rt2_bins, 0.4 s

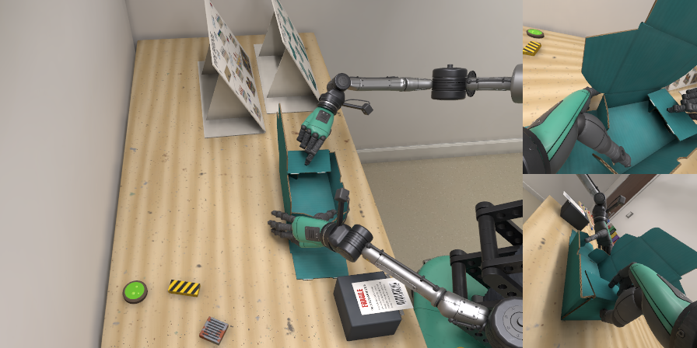R 672 -33 67, 24 38 -89, 8 91 41, 28, tips 11 16 124, 14 75 125, 7 44 70, -10 41 62, -21 39 57. L 647 155 49, 5 -81 -59, -97 -18 17, 96, tips 18 17 121, 29 -131 110, 3 -143 111, -16 -136 106, -28 -104 102. Base. Camera 607 917 1001, 14 -67 -73, -97 -23 2

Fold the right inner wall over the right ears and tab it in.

0 128 128 128 128 128 128 220 126 127 128 128 127 128 128 128 128 128 128 128 128 128 128 113 127 139 133 161 163 0 127 131 126 123 125 125 128 127 127 128 128 128 128 128 128 128 128 128
